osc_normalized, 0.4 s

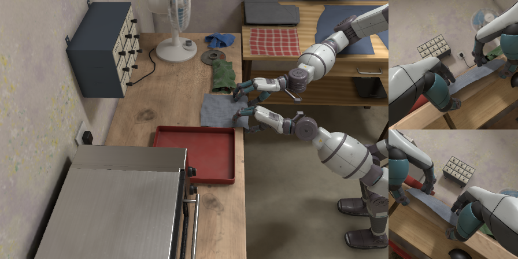R 722 -118 814, 73 16 -67, 65 15 75, 53, tips 21 21 153, 30 94 155, 6 94 155. L 721 24 818, 73 -15 -67, -66 14 -74, 54, tips 21 -21 153, 30 -95 155, 6 -96 155. Base. Camera 791 1004 1855, 9 -67 -74, -100 -9 -4

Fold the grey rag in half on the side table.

[-0.003, -0.003, 0.073, -0.006, -0.012, -0.001, 0.10, 0.000, 0.000, 0.000, -0.001, 0.009, 0.000, 0.000, 0.007, 0.000, 0.013, -0.018, 0.068, 0.004, -0.014, 0.000, 0.10, 0.000, 0.000, 0.000, 0.000, 0.000, 0.000, 0.000, 0.000, 0.000, 0.000, 0.000, 0.000]
